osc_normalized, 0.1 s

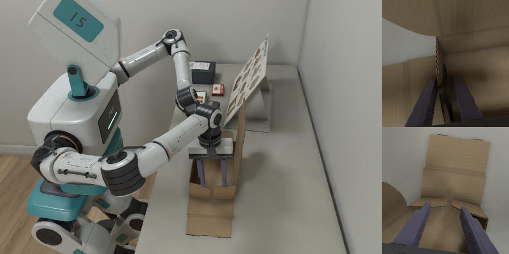R 500 -128 81, 7 0 -100, -100 0 -7, 57. L 498 101 24, 42 0 -91, 0 -100 0, 32. Base. Camera 548 -935 893, -11 80 -59, 99 12 -3

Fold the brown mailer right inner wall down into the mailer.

[-0.008, 0.001, -0.006, -0.001, 0.021, 0.000, 0.18, -0.003, 0.000, 0.000, -0.005, 0.008, 0.001, 0.50, 0.000, 0.000, 0.000]
